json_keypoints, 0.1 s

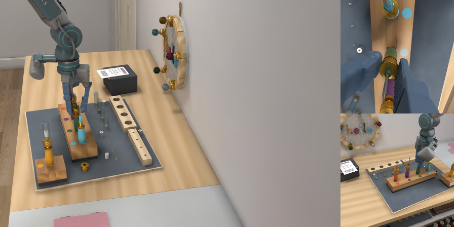R 464 207 132, 0 0 -100, -100 0 0, 23. Base. Camera 625 -1000 822, 11 86 -51, 99 -10 4
{"arm": {"points": [464.2, 206.9, 252.3, 485.6, 207.0, 132.3, 442.3, 207.1, 132.4]}, "base": [0.0, 0.0, 0.000]}

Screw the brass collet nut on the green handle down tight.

{"arm": {"points": [464.9, 212.2, 251.9, 474.4, 207.4, 132.0, 456.9, 217.0, 131.9]}, "base": [0.0, 0.1, 0.000]}
